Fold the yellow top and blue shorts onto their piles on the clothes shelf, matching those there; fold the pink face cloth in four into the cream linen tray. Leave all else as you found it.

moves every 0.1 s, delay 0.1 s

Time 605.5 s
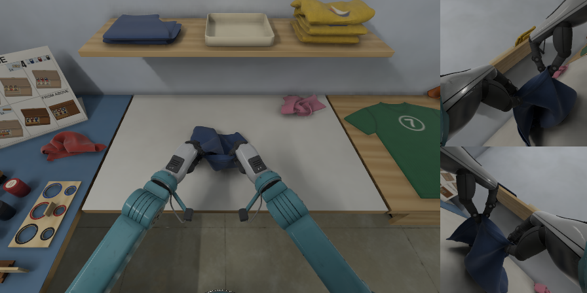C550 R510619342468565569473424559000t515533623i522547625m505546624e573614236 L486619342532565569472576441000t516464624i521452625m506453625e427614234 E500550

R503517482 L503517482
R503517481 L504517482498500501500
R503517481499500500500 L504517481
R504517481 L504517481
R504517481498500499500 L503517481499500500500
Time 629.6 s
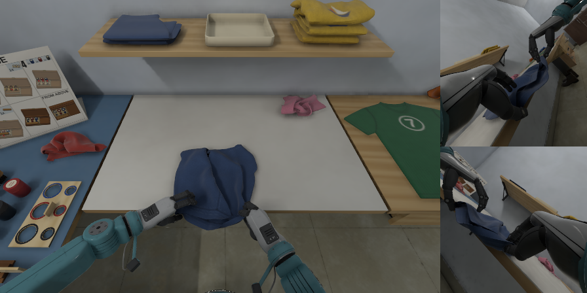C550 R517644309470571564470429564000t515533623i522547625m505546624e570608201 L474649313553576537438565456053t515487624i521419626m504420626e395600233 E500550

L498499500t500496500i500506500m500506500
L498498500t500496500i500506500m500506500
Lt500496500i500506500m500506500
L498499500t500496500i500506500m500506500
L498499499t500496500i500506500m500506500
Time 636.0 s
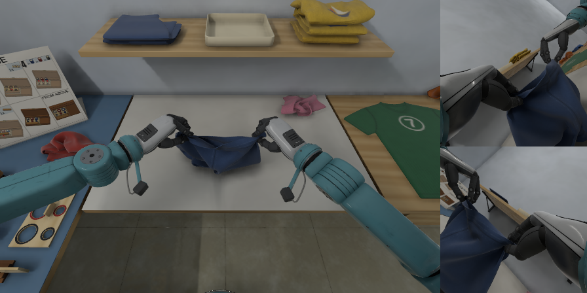C550 R525600345461567563465426558000t515534623i522548625m505546624e602599250 L478600345552567552452574453000t515464625i521450625m505452626e384574268 E500550

R506474521502499501500 L505474520502498498500e504480520
R506474520502499501500 L505474520502498498500e505480519
R506474520502499502500 L504474520502498499500e505479518
R506474521502499502500 L505474520502498499500e506479517
R505474521502498501500 L505474521502498498500e507479517
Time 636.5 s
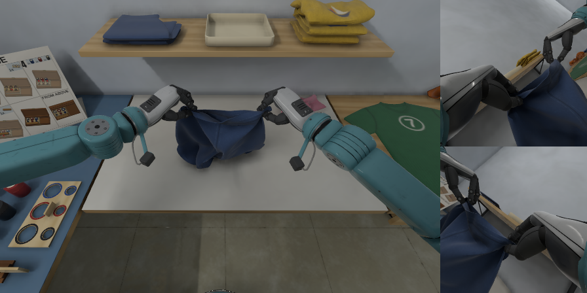C550 R529585357458564564465423554000t515534623i522548625m505546624e606590262 L481585357552564556456577453000t515464625i521450625m505452626e386564278 E500550

R506475521502498501500 L504474521502498498500
R506476521502499501500 L504476521502498498500
R505477522502499501500 L504477521502498499500e510482514
R504480522502499501500 L504479521502498499500e511484514
R504482521502499502500 L503482521502498499500
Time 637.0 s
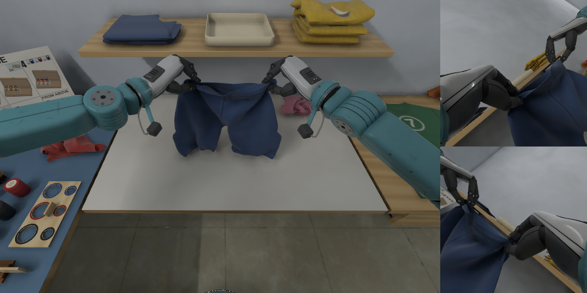C550 R531574367455561565466421551000t515534623i522548625m505546624e608580273 L484574367552561560460579454000t515464625i521450625m505452626e391555287 E500550

R504486520502499501500 L503486520501499498500
R504487520502499501500 L502487520501499498500
R503490519502500501500 L502490518502499499500
R502492517 L502491517e510497508
R502494515501500501500 L501494516501500499500e509499506
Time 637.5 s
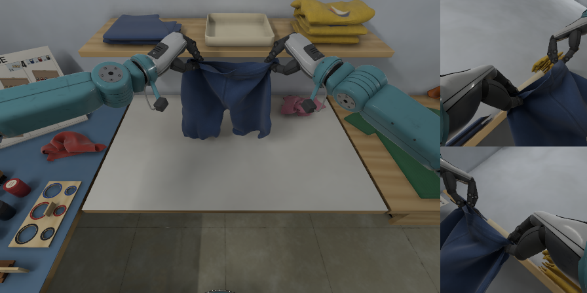C550 R533565379453558567467418547000t515534623i522548625m505546624e608571280 L486564379552558563463582456000t515464625i521450625m505452626e397552292 E500550

R502494513501500501500 L501494514501500499500
R501495511 L500496511
R501496509501500500500 L500497508
R501498505 L499499505
L500499502
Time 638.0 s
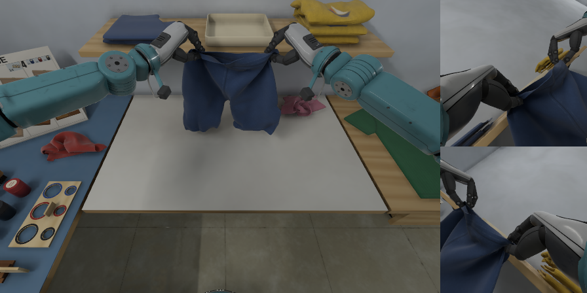C550 R533562385452556568468417546000t515534623i522548625m505546624e606566285 L486562385553556564464583457000t515464625i521450625m505452626e401552295 E500550

hold
hold
hold
hold
hold
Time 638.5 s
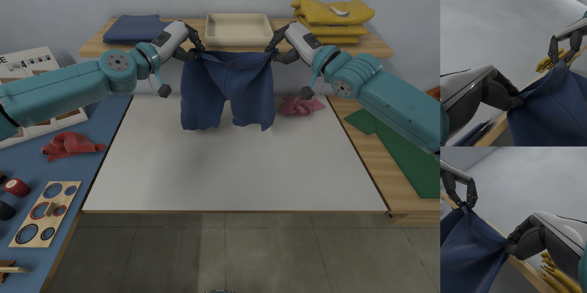C550 R534562386452556568468417546000t515534623i522548625m505546624e606565285 L486562386553556564464583457000t515464625i521450625m505452626e401552295 E500550

hold
hold
hold
hold
hold
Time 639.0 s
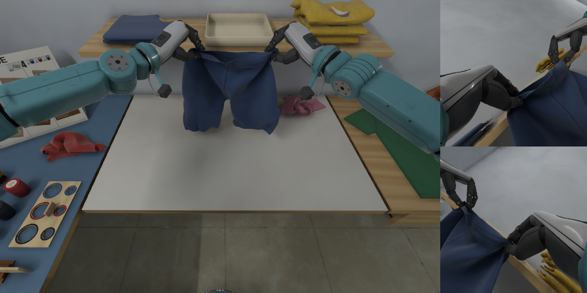C550 R534562386452556568468417546000t515534623i522548625m505546624e606565285 L486562386553556564464583457000t515464625i521450625m505452626e401552295 E500550

hold
hold
hold
hold
hold
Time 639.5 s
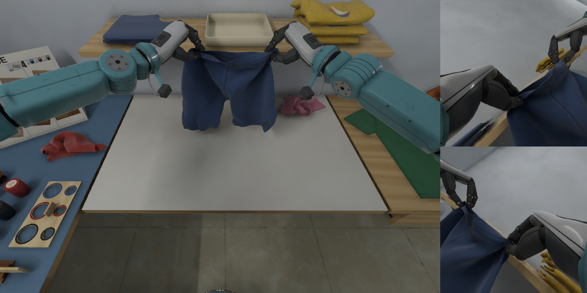C550 R534562386452556568468417546000t515534623i522548625m505546624e606565285 L486562386553556564464583457000t515464625i521450625m505452626e401552295 E500550

hold
hold
hold
hold
hold
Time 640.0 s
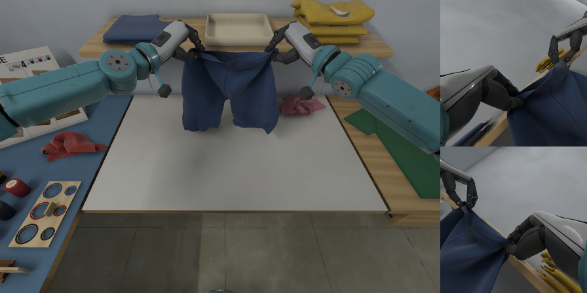C550 R534562386452556568468417546000t515534623i522548625m505546624e606565285 L486562386553556564464583457000t515464625i521450625m505452626e401552295 E500550

hold
hold
hold
hold
hold
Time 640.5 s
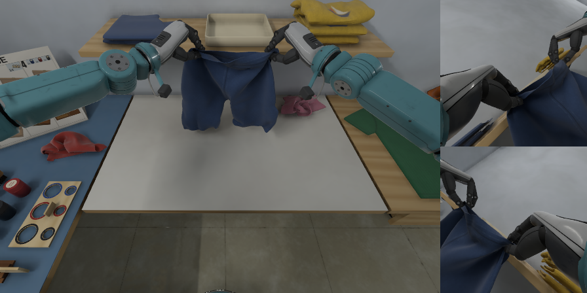C550 R534562386452556568468417546000t515534623i522547625m505546624e606565285 L486562386553556564464583457000t515464625i521450625m505452626e401552295 E500550

hold
hold
hold
hold
hold
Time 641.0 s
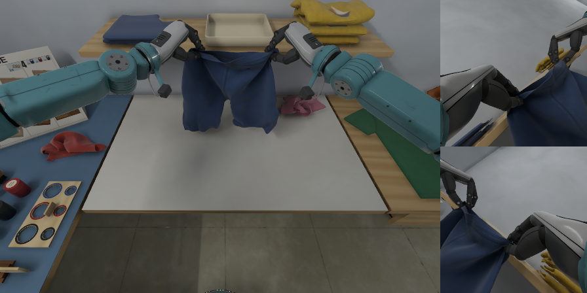C550 R534562386452556568468417546000t515534623i522547625m505546624e606565285 L486562386553556564464583457000t515464625i521450625m505452626e401552295 E500550

hold
hold
hold
R500502502 L500502502
R500504504 L500504504501500500500
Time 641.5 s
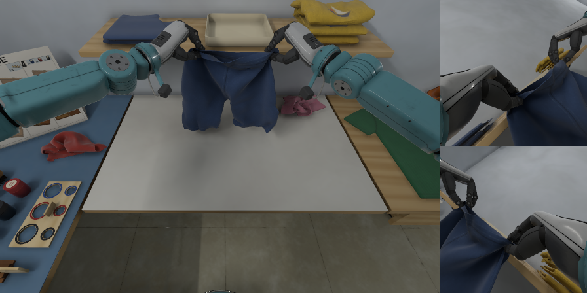C550 R534562386452556568468417546000t515534623i522548625m505546624e606565285 L486562386553556564464583457000t515464625i521450625m505452626e401552295 E500550

R500506506 L500507505
R500508506 L500508505
R499509505 L500509505
R499510503500500501500 L501510503500501499500
R500513501 L500512501
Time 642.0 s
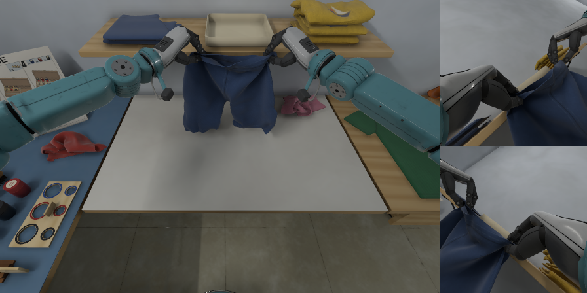C550 R533566389452556568468417546000t515534623i522547625m505546624e605565287 L487566389553556564464583457000t515464625i521450625m505452626e404558295 E500550

R500515500 L500515499
R500516498 L500517498
R500518497 L500518497
R500519495 L500518496
R500517493499500499500 L500517494
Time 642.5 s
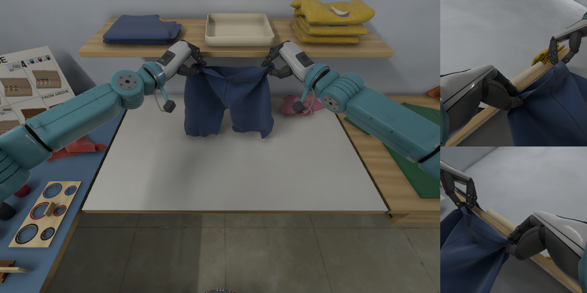C550 R534574388452556568468417546000t515534623i522547625m505546624e603569285 L487574388554555564464583457000t515464625i521450625m505452626e406568293 E500550

R500516489 L500517489499500501500
R500516485 L501517485
R500517481499500499500 L500517482499501501500
R500517479 L500517479499501501500
R500516479499500499500 L500516478499501501500
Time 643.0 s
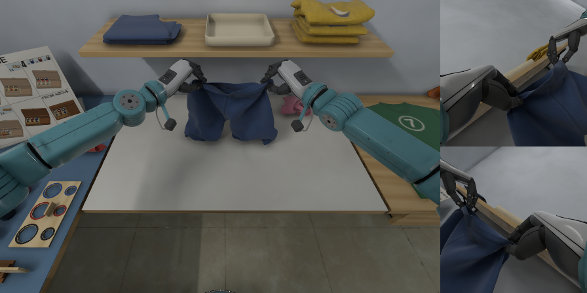C550 R534583381453557567467418547000t515534623i522547625m505546624e604577279 L487583381553557563463582457000t515464625i521450625m505452626e404573288 E500550

R500517479 L500517479499501501500
R500516480499499500500 L500517480499501501500
R500517480498499499500 L500517481499501501500e493510489
R500517481498500499500 L500517482499501501500e494510488
R500518481 L500518481498501501500e495510488
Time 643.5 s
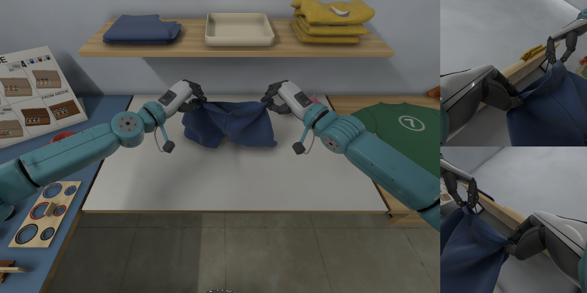C550 R534592370454560565465420549000t515534623i522547625m505546624e606585270 L487592370553559561461581456000t515464625i521450625m505452626e399576283 E500550

R500516481499500499500 L500517481498502501500e495509488
R500517481 L500517481
R500517481499500499500 L500517482499501501500
R499517481498500499500 L501517481499501501500
R500516481 L500517481499502501500
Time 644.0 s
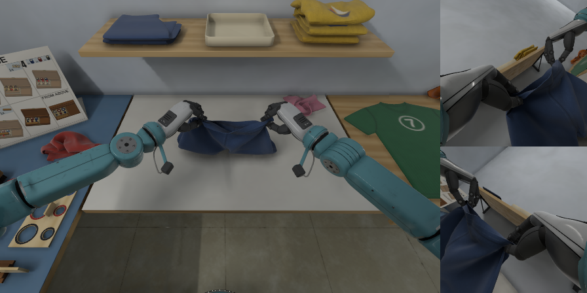C550 R534600361455561565465421550000t515534623i522547625m505546624e606592260 L487601361553561558459579455000t515464625i521450625m505452626e397581277 E500550

R500517481 L500517481499502501500
R500518481499500499500 L500517481499501501500
R500517481498500499500 L500517481499501501500
R500517481 L500517482499501501500
R499517481499499499500 L500517482499501501500
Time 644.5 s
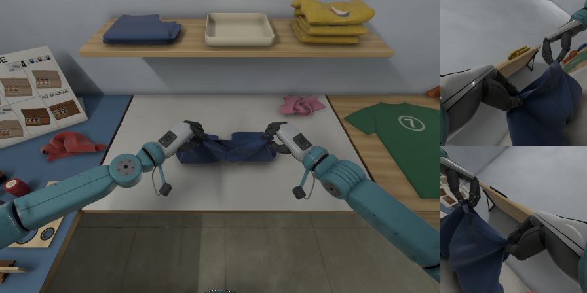C550 R534609351456564563464423552000t515534623i522547625m505546624e606597250 L487610351553563556456577454000t515464625i521450625m505452626e395586269 E500550

R500517481499499499500 L500517481499501501500
R500517481498500499500 L500517481499501502500
R500517481 L500517481499501502500
R500517482499500499500 L500518482498501501500e501512482
R500518482499500499500 L500518482498502501500e503514479
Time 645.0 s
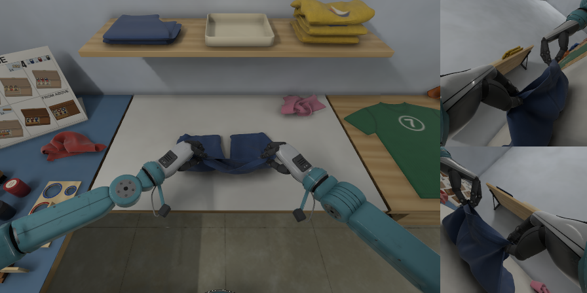C550 R534619340456566561462425554000t515534623i522547625m505546624e605599241 L487620340553566554453575454000t515464625i521450625m505452626e394591262 E500550

R500518481498500499500 L500518481e503511481
R500517481 L500517481499501501500
R500517481499500499500 L501517481499501501500
R500517481499500499500 L501516481499501501500
R500516481498500499500 L500517481499501501500
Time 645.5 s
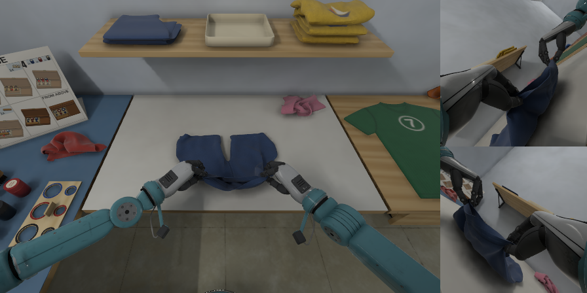C550 R533629330458568560461427556000t515534623i522547625m505546624e604601232 L487629330553568551451573453000t515464625i521450625m505452626e395596253 E500550

R500516481498500499500 L500516481499502501500
R500515481499500499500 L500516482499502501500
R500515482499500499500 L500515483499502501500
R500514484 L500514483499502501500
R500513485499500499500 L500513485499502501500
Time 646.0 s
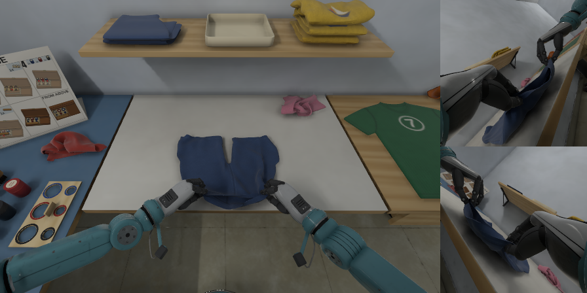C550 R533636321459570558460428557000t515534623i522547625m505546624e603601223 L487636322553569549449572453000t515464625i521450625m505452626e393595251 E500550

R500512485 L500512486499502501500
R500510486499500499500 L500510487499502501500
R500509487498499499500 L500509487499502501500
R500507489 L500508489499501501500
R500507489498500499500 L500507490499501502500
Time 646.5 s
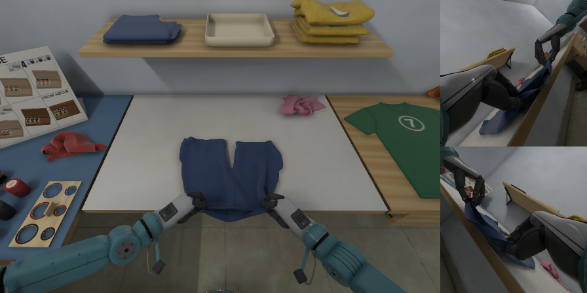C550 R533642313460572557459430559000t515534623i522547625m505546624e602601218 L487643314553571546446570454000t515464625i521450625m505452626e392595249 E500550

R500506490 L500505490498500502500
R500504491499500499500 L500504491
R500503493499500499500 L500504493499500501500
R500503494498500499500 L500503494
hold
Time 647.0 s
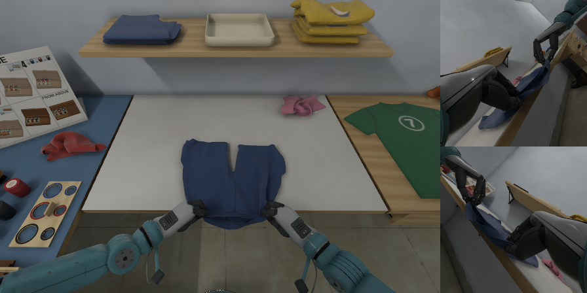C550 R533645309461574555458432560000t515534623i522547625m505546624e601600214 L487646309552574544444568453000t515464625i521450625m505452626e392596246 E500550

hold
hold
R500501501501500500500 L500501500
R501502501502500501500 L500501500501500499500
R501503502502500502500 L499502502501500498500
R501503503503500502500 L499503503501500498500
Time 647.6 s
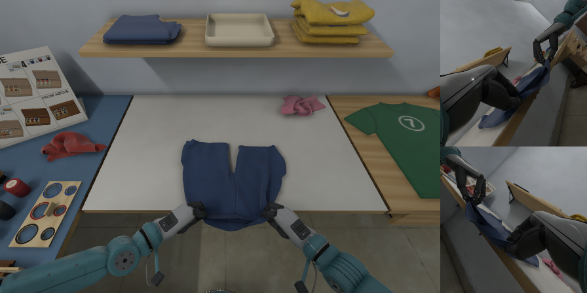C550 R533646308461574555458432560000t515534623i522547625m505546624e601600213 L487646308552573544444568453000t515464625i521450625m505452626e392596246 E500550

R500502505503500502500 L499502505502500498500
R501501507503500502500 L499501506502500498500
R501501509503500502500 L499501508502500498500
R501501510503500501500 L500500509502500497500
R500501508502500501500 L500500509
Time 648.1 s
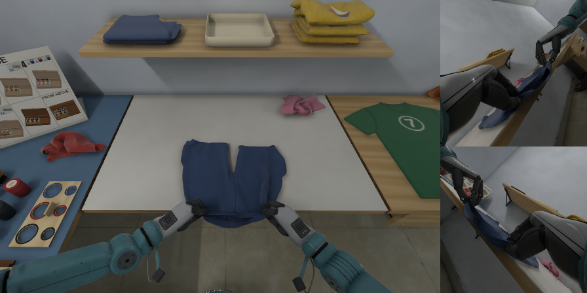C550 R534646311458569559460428557000t515534623i522547625m505546624e600602216 L487647311555570546446571455000t515464625i521450625m505452626e392595250 E500550

R500500507 L500500507501500499500
L500500504501500499500
hold
hold
hold
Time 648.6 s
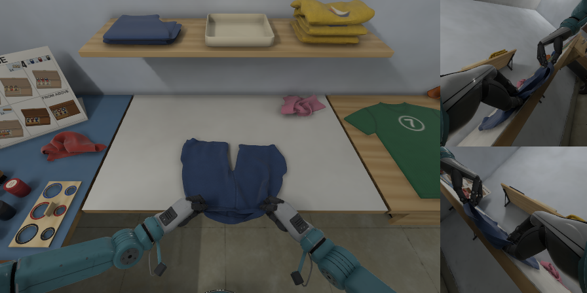C550 R534647314457567561461426555000t515534623i522547625m505546624e600602219 L487647314557567548449574457000t515464625i521450625m505452626e393595253 E500550

R502499498501500501500t502519494i497487494m500497498
R504499495t501508497i499501499m499508500
R506499493t500494500i499516501m499520502
R507500492t500489501i499518501m499523502
R509500490t499486502i499521500m500516501
R510500488t500493501i499511500
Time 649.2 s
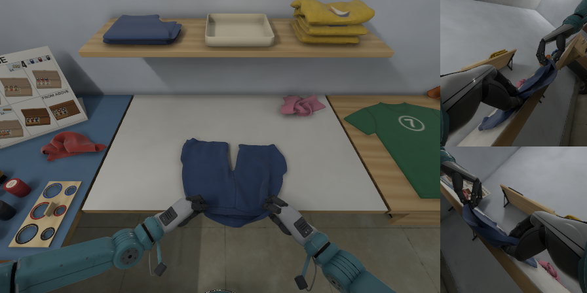C550 R536646312457566561462425554017t516530623i522560626m504564626e601601217 L487647314557567548449574457000t515464625i521450625m505452626e393595253 E500550

R513500486499499499500t500498500
R515499485499498499500i500499500
R514498486498497498500
R512496489497497498500
R509491496495497496500
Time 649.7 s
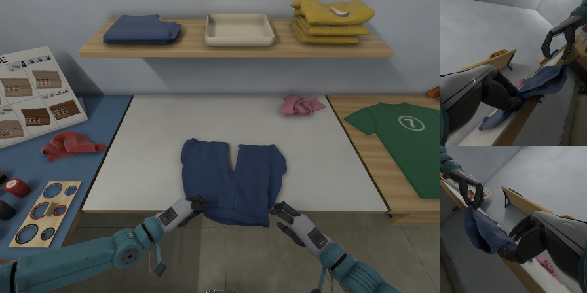C550 R543646304457568559459427555032t515523624i521570626m504571626e608595213 L487647314557567548449574457000t515464625i521450625m505452626e393595253 E500550

R505486502493497494500
R502479507492496494500
R501475509492496494500
R501476510492496493500
R500478511493496493500
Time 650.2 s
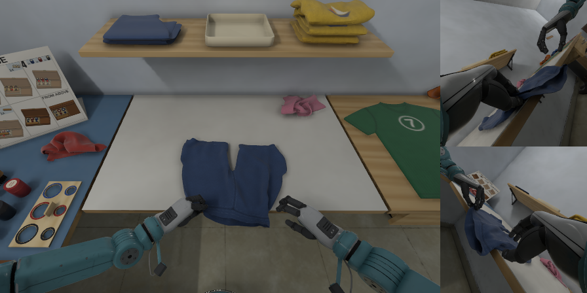C550 R545639305460577549450437559032t515523624i521570626m504571626e618586217 L487647314557567548449574457000t515464625i521450625m505452626e393595253 E500550

R499483512493496494500
R497487513494496494500
R495489515494496494500
R492490518494496494500
R489490520494496494500
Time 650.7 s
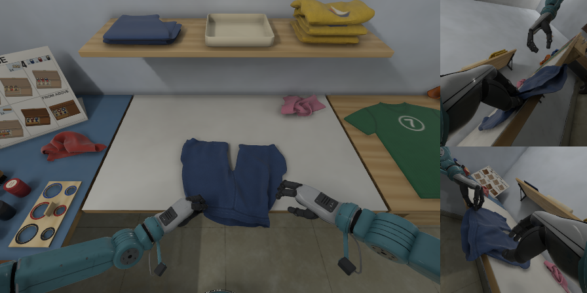C550 R544630311467588535438452563032t515523624i521570626m504571626e625578232 L487647314557567548449574457000t515464625i521450625m505452626e393595253 E500550

R487491522494496494500
R486492522495496494500
R485493522495496495500
R484495522495497495500
R484496521496497496500
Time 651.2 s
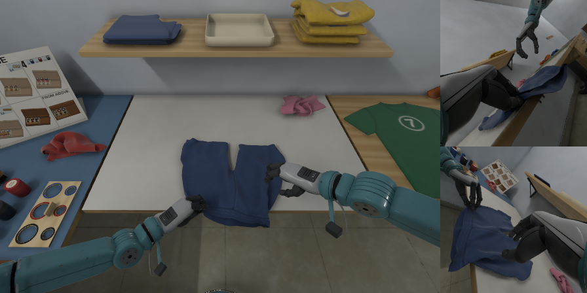C550 R538626322475594523430466562032t515523624i521570626m504571626e622577251 L487647314557567548449574457000t515464625i521450625m505452626e393595252 E500550

R485496519497497496500
R487497518497497496500
R488498516497498497500
R489499514498498498500
R491499512498499498500
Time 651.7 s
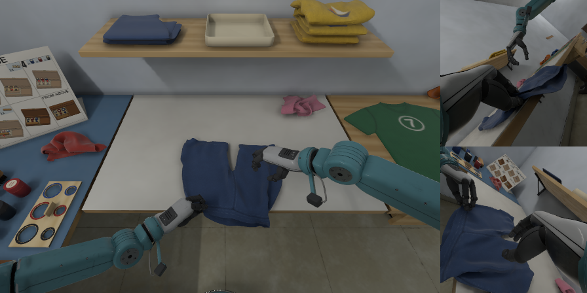C550 R531624331481597516424476560032t515523624i521570626m504571626e614580264 L487647314557567548449574457000t515464625i521450625m505452626e393595252 E500550

R493499510499499498500
R496500506
hold
R500500500
hold
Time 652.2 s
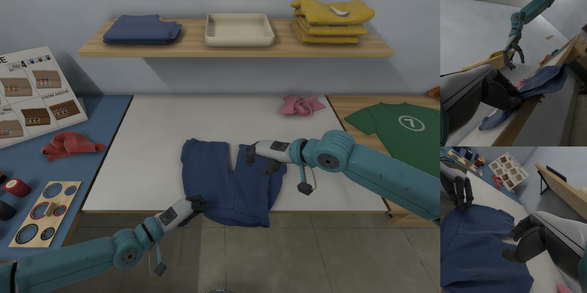C550 R528624335483598513423478560032t515523624i521570626m504571626e611581269 L487647314557567548449574457000t515464625i521450625m505452626e393595252 E500550

hold
R501501505499500499500
R503503511
R504505517499499499500
R505507521498499498500
R505509524498499497500
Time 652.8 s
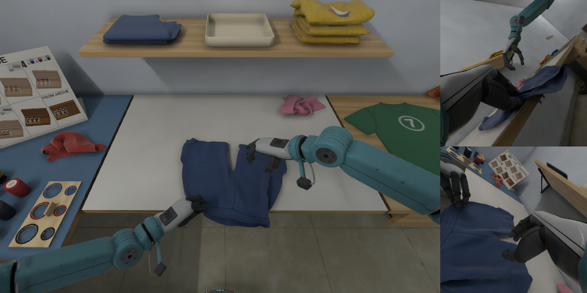C550 R529625339484598512422480559032t515523624i521570626m504571626e609580272 L487647314557567548449574457000t515464625i521450625m505452626e393595253 E500550

R506512525498498497500
R506514525498498498500
R506514524498499498500
R506516522498499497500
R506517521498499496500
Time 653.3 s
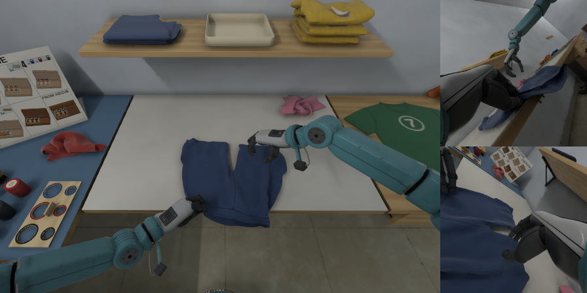C550 R532632352488599508420486558032t515523624i521570626m504571626e601580279 L487647314557567548449574457000t515464625i521450625m505452626e393595252 E500550

R506519519498499497500
R506519518499500497500
R506520515499500497500
R505519512499500497500
R504516509499500498500
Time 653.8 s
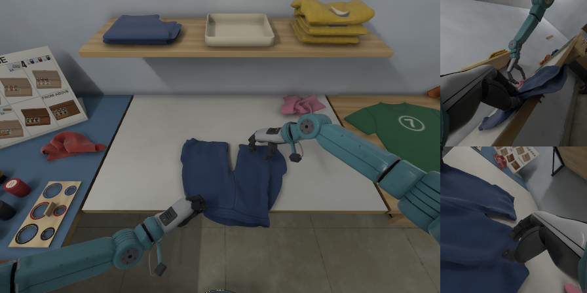C550 R535642361494600504418492557032t515523624i521570626m504571626e591581286 L487647314557567548449574457000t515464625i521450625m505452626e393595252 E500550

R502512506
R501506503500500499500
hold
hold
hold
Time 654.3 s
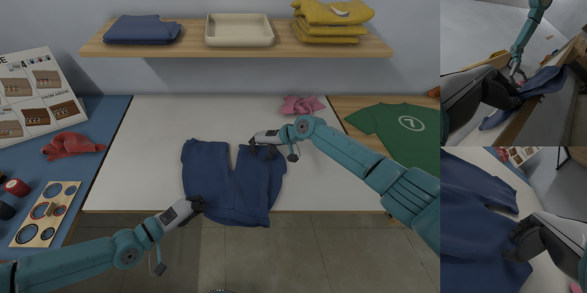C550 R537647364496600503418495557032t515523624i521570626m504571626e587582288 L487647314557567548449574457000t515464625i521450625m505452626e393595253 E500550

R500501500
R500503500
R500503500
R500503500
R500503501
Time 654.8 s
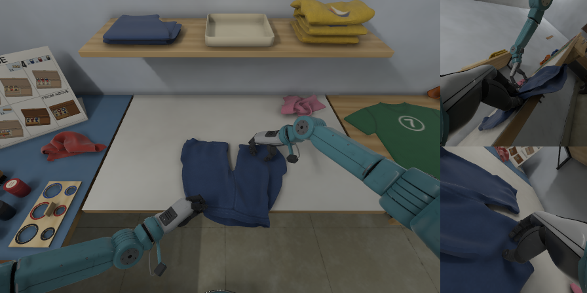C550 R537648364496600503418495557032t515523624i521570626m504571626e586582288 L487647314557567548449574457000t515464625i521450625m505452626e393595253 E500550

R499503500
R500504500
R500505500
hold
hold
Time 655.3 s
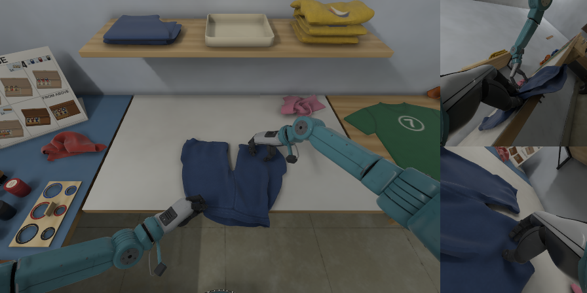C550 R536648365496600503418495557033t515522624i521570626m504571626e585582288 L487647314557567548449574457000t515464625i521450625m505452626e393595253 E500550

hold
R501503499t499502501
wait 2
Rt499501500
hold
Rt500501499
hold
R501504501 L500500501
R501504503
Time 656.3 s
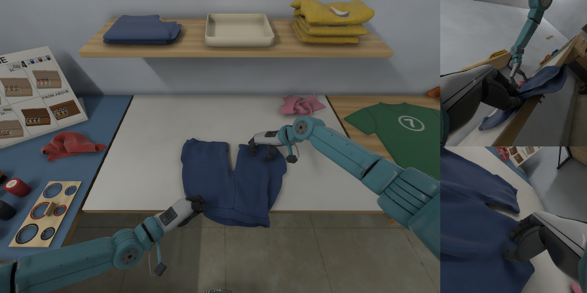C550 R536648364496600503418495557032t515523625i521570626m504571626e585582288 L487647314557567548449574457000t515464625i521450625m505452626e393595253 E500550

R501503505t499501500 L500501502
R502503507 L500501503
R503503507 L500500503
R503503507t498500500 L500500502
R503503508 L500500502
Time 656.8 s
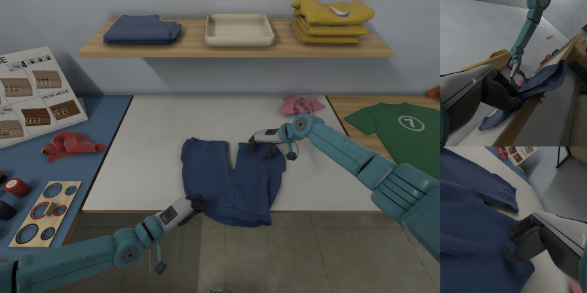C550 R537648367496600503418495557031t516525624i521570626m504571626e583581290 L487647315557567548449574457000t515464625i521450625m505452626e394595253 E500550

R503503508t498499500 L500500503
R503503508
R503503507t498498500 L500500502
R503503506 L500501502
R502503504
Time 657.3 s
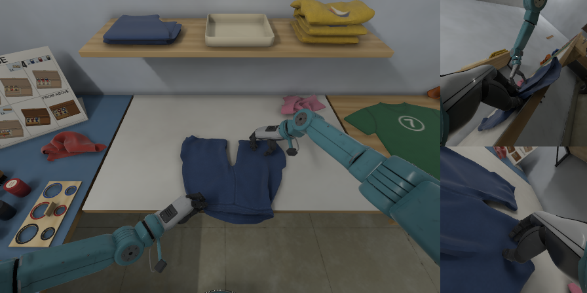C550 R538648371496600503418495557031t516524624i521570626m504571626e577579293 L487647316557567548449574457000t515464625i521450625m505452626e394595254 E500550

Rt497499501 L500500501
Rt497499501
R501503500
hold
R501504500t498498500
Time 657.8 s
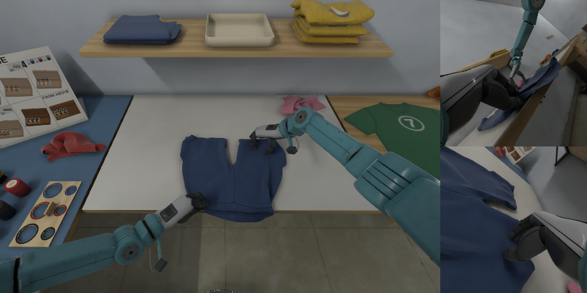C550 R538648372496600503418495557031t515524625i521570626m504571626e575579294 L487647317557567548449574457000t515464625i521450625m505452626e394595254 E500550

hold
hold
R501498500
R501491500
R499482500
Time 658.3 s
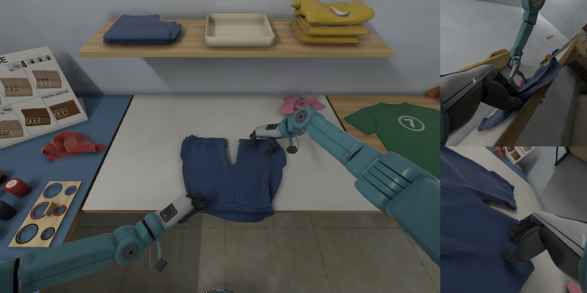C550 R539647372496600503418495557033t514523625i521570626m504571626e576578294 L487647316557567548449574457000t515464625i521450625m505452626e394595254 E500550

R497476499t501500500
R494476499t502501500
R492480499500500501500
R487483499
R483486499
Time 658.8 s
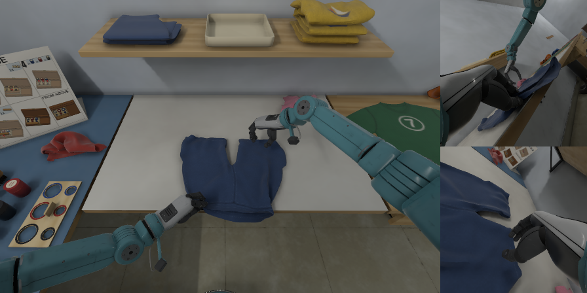C550 R536636372495600503418495557032t515523625i521570626m504571626e582577293 L487647316557567548449574457000t515464625i521450625m505452626e394595254 E500550

R477488498
R473489498
R470491497
R470494497e489496506
R473497497
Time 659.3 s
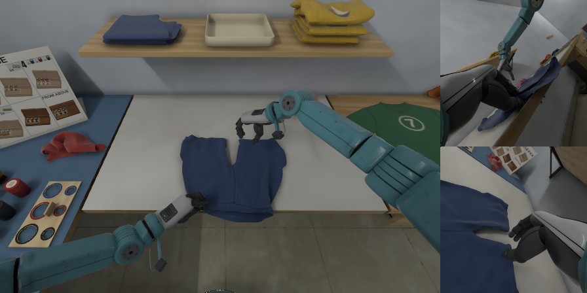C550 R522631371495600503418495557032t515523625i521570626m504571626e579575295 L487647316557567548449574457000t515464625i521450625m505452626e394595254 E500550

R480498499
R489499499
hold
hold
hold
L500500499
